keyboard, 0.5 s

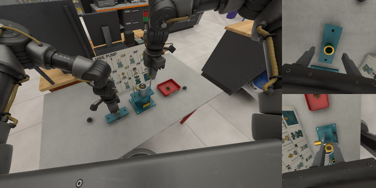R 58 342 387, 0 100 0, 52 0 -86, 23. L -161 521 272, 0 100 0, -50 0 87, 77. Base. Head -6 53. Camera 606, 0 79 61, 100 0 0

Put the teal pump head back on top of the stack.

R> a41 f37 s6 e1 x11
